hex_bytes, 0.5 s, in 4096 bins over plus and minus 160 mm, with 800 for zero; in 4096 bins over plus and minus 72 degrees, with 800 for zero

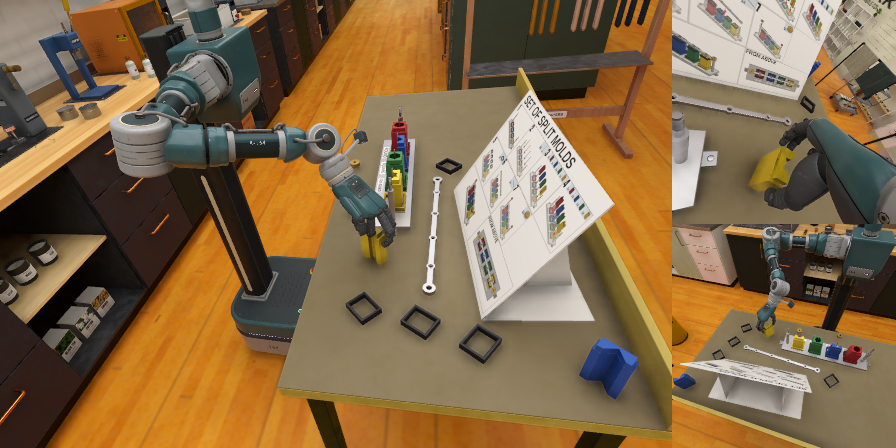R 1 552 643, 0 100 0, 72 0 -69, 63, tips 15 8 125, 24 85 125, 6 86 126, -10 40 66, -21 39 60. Base. Camera 1481, -9 62 78, 99 14 0

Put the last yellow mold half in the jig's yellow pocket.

80480981D8008008007848008308008007D58018007CF800800800800800800800800800800
